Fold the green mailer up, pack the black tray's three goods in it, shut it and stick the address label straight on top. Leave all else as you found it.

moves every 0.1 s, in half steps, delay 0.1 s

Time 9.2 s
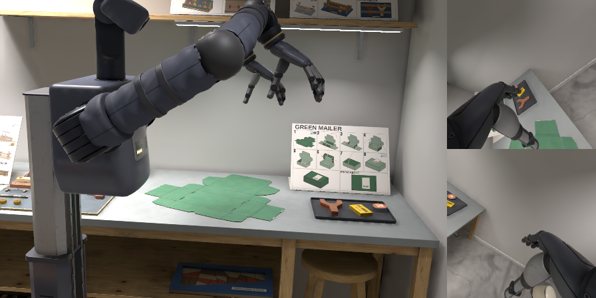C514 R540539555500600500599499487096t515488623i521606624m504606625r487607622l472604602e492513483 L532557655500600500401501513096t515512623i521394624m504394625r487393622l472396602e455556693

B485500497
B494500499
B499500505
B500500513
B500500522
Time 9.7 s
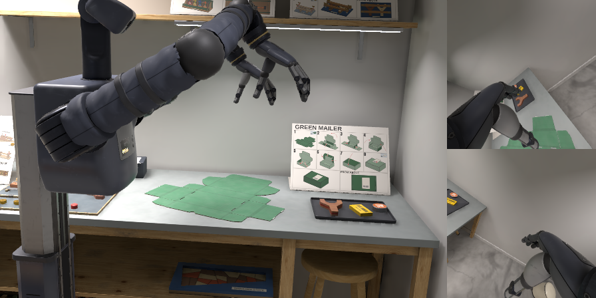C514 R534539555500600500599500486096t515488623i521606624m504606625r487607622l472604602e485513484 L526557655500600500401500514096t515512623i521394624m504394625r487393622l472396602e449556694

B500500530
L493498505 B500500538
R497498503 B500500545
R500500503 B500500551
B500500558
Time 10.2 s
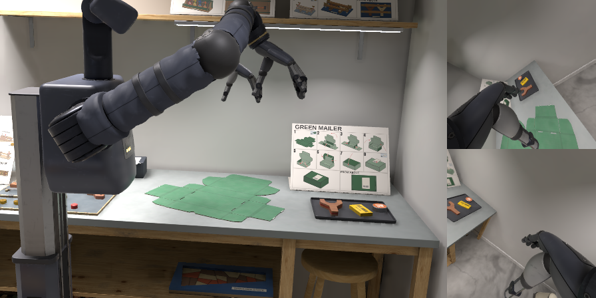C514 R534539570500600500600500498096t515488623i521606624m504606625r487607622l472604602e493513494 L514557668500600500400500502096t515512623i521394624m504394625r487393622l472396602e433557698

B500500564
L496500502 B500500569
B500500573
B500500577
R499500502 B500500580
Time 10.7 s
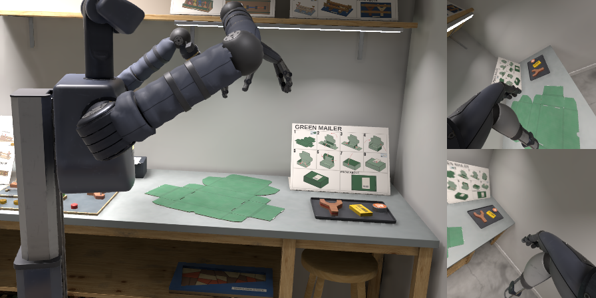C514 R528539601500600500597500522096t515488623i521606624m504606625r487607622l472604602e507513517 L485557691500600500402500478096t515512623i521394624m504394625r487393622l472396602e399558700

B500500582
L498498499 B500500584
B500500585
B500500584
B500500582
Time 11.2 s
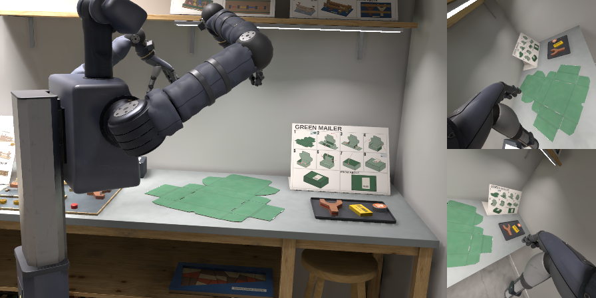C514 R509539636500600500586500551096t515488623i521606624m504606625r487607622l472604602e515513549 L441557709500600500414500449096t515512623i521394624m504394625r487393622l472396602e357558691

B500500580
B500500577
B500500573
B500500568
L501500498 B500500562
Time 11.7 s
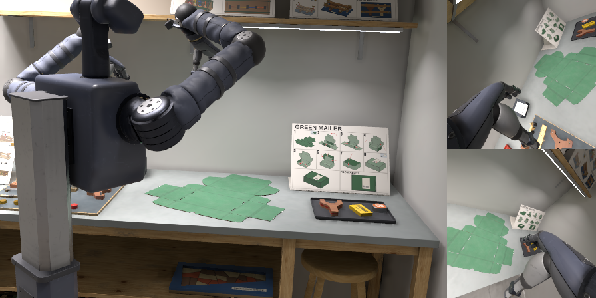C514 R483539662500600500568500574096t515488623i521606624m504606625r487607622l472604602e513512581 L396557712500600500432500426096t515512623i521394624m504394625r487393622l472396602e321558671

R503500497 B501500556
B501500550
B500500543
R503500500 L503500500 B499500535
B500500527
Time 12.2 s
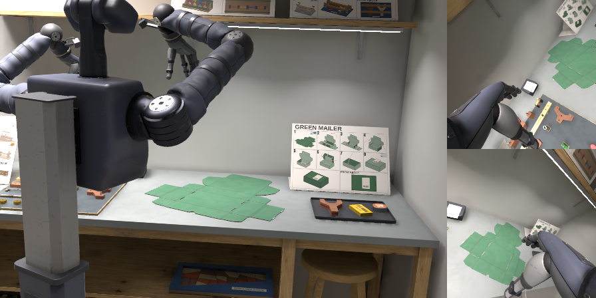C514 R461539676500600500551500586096t515488623i521606624m504606625r487607622l472604602e507513602 L366557707500600500449500414096t515512623i521394624m504394625r487393622l472396602e300558652

L503498497 B500500519
R504500498 B500500510
R506500499 L506500502
hold
hold
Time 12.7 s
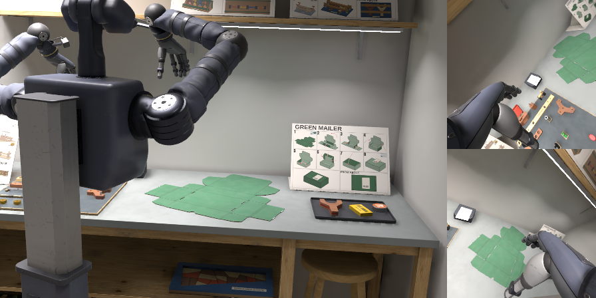C514 R454539678500600500546500589096t515488623i521606624m504606625r487607622l472604602e504513608 L357557704500600500454500411096t515512623i521394624m504394625r487393622l472396602e294556644

hold
hold
hold
R500500500
R494504501499498504500
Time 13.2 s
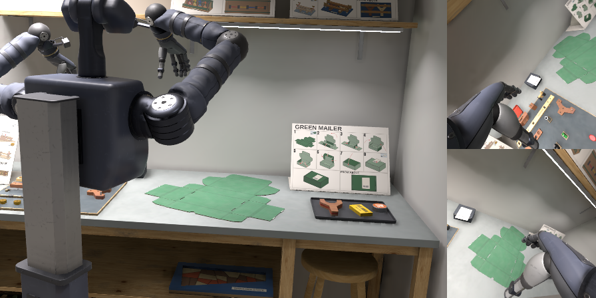C514 R454539678500600500546500589096t515488623i521606624m504606625r487607622l472604602e505513608 L357557704500600500454500411096t515512623i521394624m504394625r487393622l472396602e294556644

R486508501499494510500
R478510505500490513500
R471512504500488518500
R461514504498484524500e510520506
R453514503498482530500e512522505
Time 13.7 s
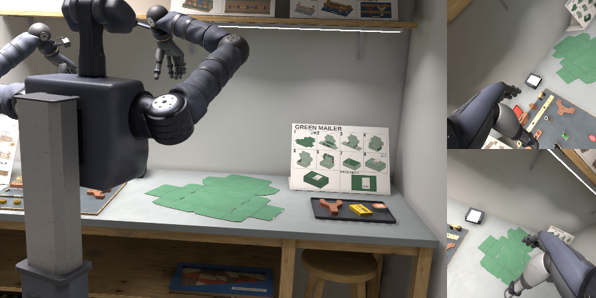C514 R449541679491600499540504592096t515488623i521606624m504606625r487607622l472604602e506516610 L358557704500600500454500411096t515512623i521394624m504394625r487393622l472396602e294556644

R448510503500480534500e515528507
R440508500501480540500e519538508
R437500497500478547500e518542510
R434492495500478552500e518546510
R433480493502478557500e518550510
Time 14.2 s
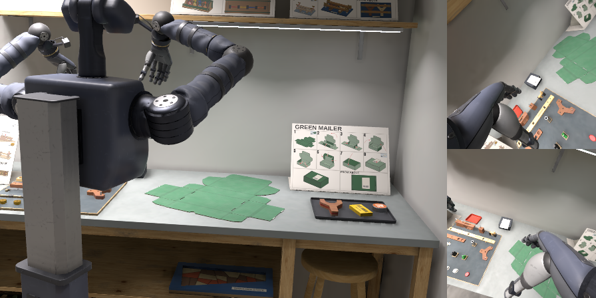C514 R433544679459591494518515597096t515488623i521606624m504606625r487607622l472604602e509524612 L358557704500600500454500411096t515512623i521394624m504394625r487393622l472396602e294556644

R437468491503480562500e518554510
R446454489500482568500e520562507
R458438491501486574500e519564505
R474426494503490578500e517568504
R494414495502494582500e517572501
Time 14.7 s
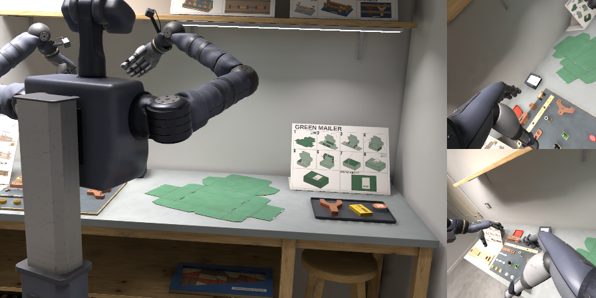C514 R415532677417553484491516598096t515488623i521606624m504606625r487607622l472604602e514539614 L357557704500600500454500411096t515512623i521394624m504394625r487393622l472396602e294556644

R520406501499498585500e519578495
R545404509499502588500e516578493 Le500500500
R562414513498506587500e509582492
R562432513496506583500e504578493
R550452508494506579500e491574498
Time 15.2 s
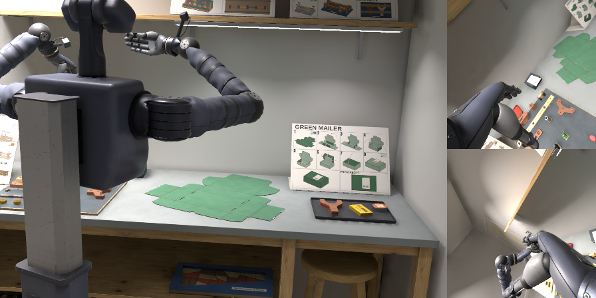C514 R421505678403480484483504598096t515488623i521606624m504606625r487607622l472604602e518559613 L358557704500600500454500411096t515512623i521394624m504394625r487393622l472396602e294556644

R544474510491508576500e484572500
R548490514488512573500e480572499
R560508522481516570500e476574498
R572514523473512573500e471570497
R583508535458498588500e472546503
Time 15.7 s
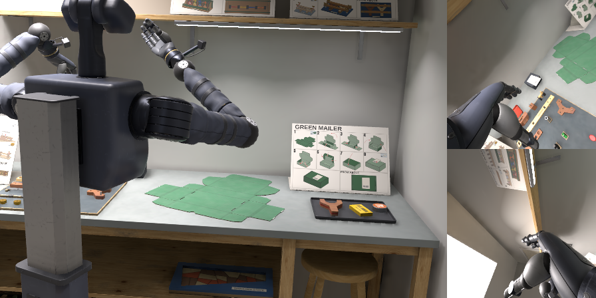C514 R437496682438422497491503600096t515488623i521606624m504606625r487607622l472604602e515578612 L357557705500600500454500411096t515512623i521394624m504394625r487393622l472396602e294556644

R586486541447472604500e474510515
R572480545443454612500e478482523
R552486544446448611500e481468526
R534502541449450608500e482464524
R516516534448452605500e481466523
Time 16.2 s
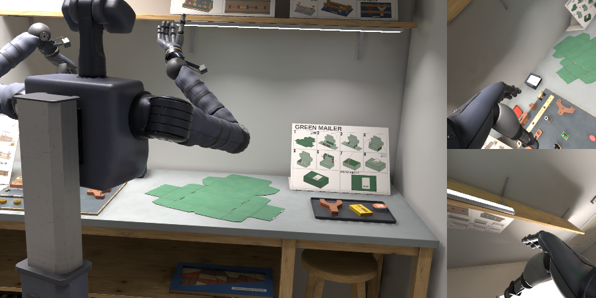C514 R460494694518409538450525583096t515488623i521606624m504606625r487607622l472604602e509580616 L357557705500600500454500411096t515512623i521394624m504394625r487393622l472396602e294556644

R498528527448454600500e481470520
R480538517446458596500e482468519
R468542507447464591500e483468517
R463546498447470586500e484468516
R483564502442482582500e494482508
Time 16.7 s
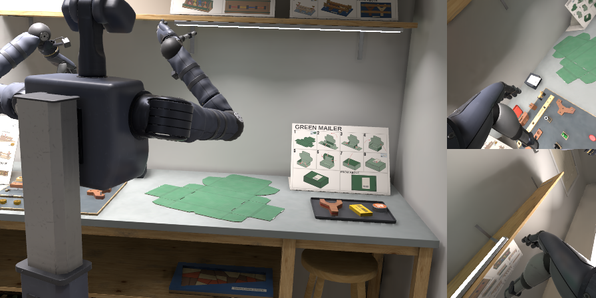C514 R460505703550476583414490549096t515488623i521606624m504606625r487607622l472604602e504572621 L358557704500600500454500411096t515512623i521394624m504394625r487393622l472396602e294556644

R543604523435502581500e507506495
R626666548426528582500e524540478
R682714550423548579500e535560464
R691728524427558572500e537566455
R670718490433560564500e533560454
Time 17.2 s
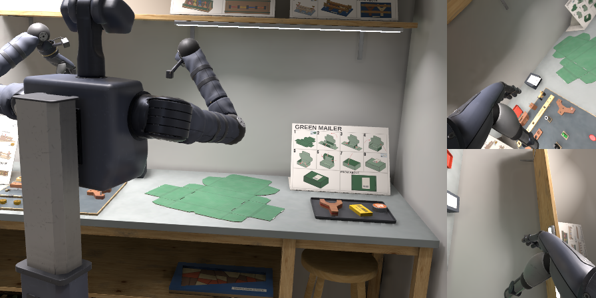C514 R479544709544563564441466573096t515488623i521606624m504606625r487607622l472604602e507577617 L357557704500600500454500411096t515512623i521394624m504394625r487393622l472396602e294556644

R640700463441558558500e527554455
R615678447448554550500e523548457
R595658439453550544500e521540460
R582636436456546537500e518532463
R567614436463540529500e516526469
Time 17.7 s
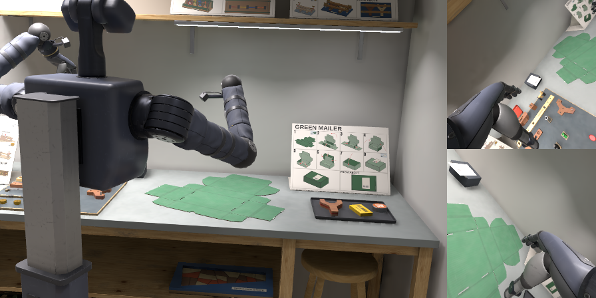C514 R514597698515599502500498600096t515488623i521606624m504606625r487607622l472604602e515591605 L357557704500600500454500411096t515512623i521394624m504394625r487393622l472396602e294556644

R550594440470534524500e513522472
R537572450476528519500
R526552462481522513500
R516536474488514508500
R509518486495508503500
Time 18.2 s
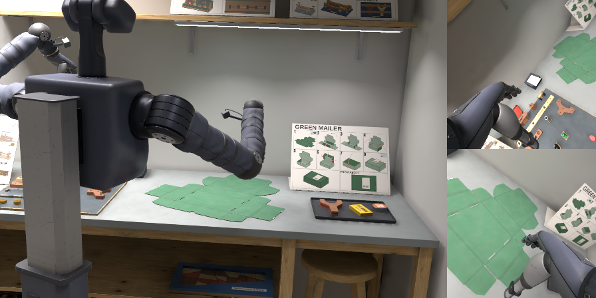C514 R526621682490596474526528592096t515488623i521606624m504606625r487607622l472604602e517597598 L358557704500600500454500411096t515512623i521394624m504394625r487393622l472396602e294556644

R502504494497502500500
hold
hold
hold
hold
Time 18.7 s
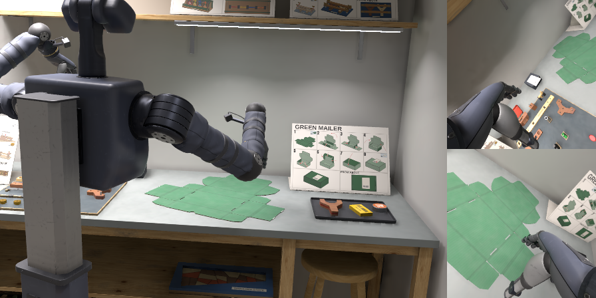C514 R527623680487595471529531590096t515488623i521606624m504606625r487607622l472604602e518597598 L357557704500600500454500411096t515512623i521394624m504394625r487393622l472396602e294556644

hold
Rt509505502i500504498m500501500
Rt540530500i501512494m500511498r500505499l500501500
Rt559560485i504528483m500524495r498515494l497504497
Rt548584465i505535474m500537483r497523488l493511491
Rt506587453i505529476m500533480r496526484l490517485
Rt482560464i503514486m500517488r497517488l491514487
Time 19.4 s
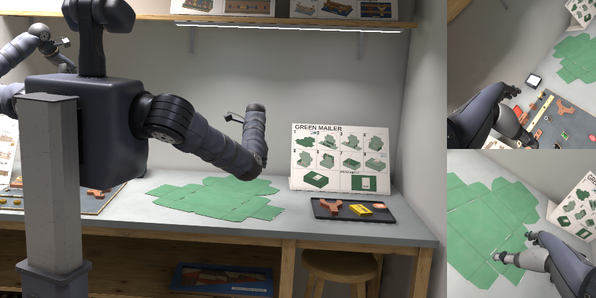C514 R527623680487595472529531591073t576542610i524629611m504631619r486621616l470607601e518597598 L358557704500600500454500411096t515512623i521394624m504394625r487393622l472396602e294556644

Ri501505494m501508493r498514488
Rt490509495m501505495r499508491l497504495
Rt494503499i500501499r499506494
Ri500501499l499502498 L499502502
Rt497502500i500501498l499504494 L499506507500498497500
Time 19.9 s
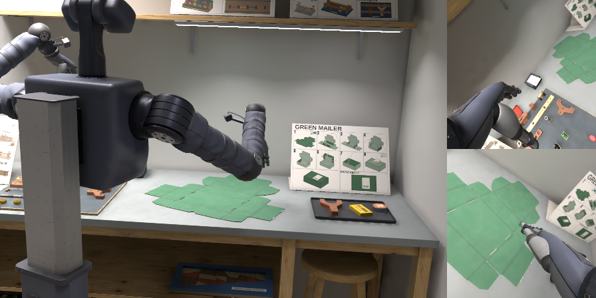C514 R527623680487595472529531591029t559602575i526640601m505653602r482644598l461618591e518597598 L358557704500600500454500411096t515512623i521394624m504394625r487393622l472396602e294556644

Ri500502497 L497512519498496493500
Rt497502500 L496522530496494492500e508528512
Rt499501500 L495534543496492489500e514538517
L498544553493490486500e520550522
Rt498501500 L503558559492488485500e529560527
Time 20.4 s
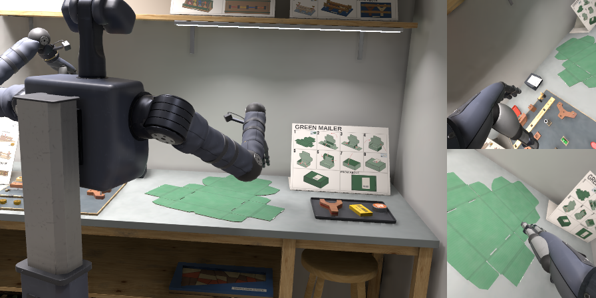C514 R527623680487595472529531591029t555604575i527643597m505654602r482645597l461620589e518598598 L357562711507600498458501409096t515512623i521394624m504394625r487393622l472396602e296562647

Rt501500500 L511572564490486484500e540568533
L522586568489486485500e549572535
L536598569486488488500e559574536
Rt502499500 L551610566485490490500e570574538
Rt501500500 L569620560485492493500e581574537
